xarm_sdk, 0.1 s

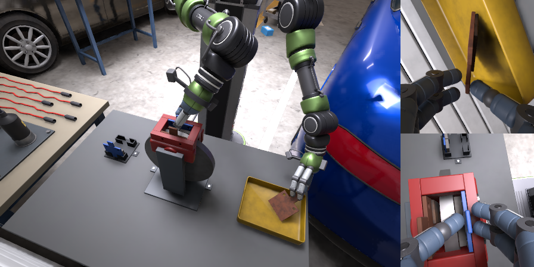R 539 16 287, -14 -46 -88, -99 6 12, 8, tips 0 -12 145, 12 13 146, -12 13 146. L 530 405 70, 85 -17 -50, -35 53 -77, 9, tips 0 12 144, 12 -14 146, -12 -15 146. Base. Camera 913 181 675, -64 -18 -74, -31 95 3
right.set_servo_cartesian([539.3, 15.9, 287.0, 172.0, -27.4, -90.1])
right.set_gripper_position(54)
right.move_thumb(0.0, -12.0, 144.8)
right.move_index(11.5, 13.3, 146.2)
right.move_middle(-11.5, 12.9, 145.9)
left.set_servo_cartesian([530.3, 405.2, 69.9, -122.9, 22.9, -115.5])
left.set_gripper_position(60)
left.move_thumb(0.0, 11.5, 144.5)
left.move_index(11.5, -14.4, 145.9)
left.move_middle(-11.5, -14.6, 146.0)
base.move(0.0, 0.0, 0.0)

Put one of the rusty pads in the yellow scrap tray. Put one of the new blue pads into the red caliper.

right.set_servo_cartesian([539.0, 15.6, 297.2, 172.1, -27.4, -90.1])
right.set_gripper_position(128)
right.move_thumb(0.0, -18.0, 144.8)
right.move_index(11.5, 18.0, 146.8)
right.move_middle(-11.5, 17.8, 146.5)
left.set_servo_cartesian([522.7, 413.9, 77.6, -122.9, 22.9, -115.5])
left.set_gripper_position(123)
left.move_thumb(0.0, 19.5, 145.5)
left.move_index(11.5, -16.4, 146.9)
left.move_middle(-11.5, -16.1, 145.9)
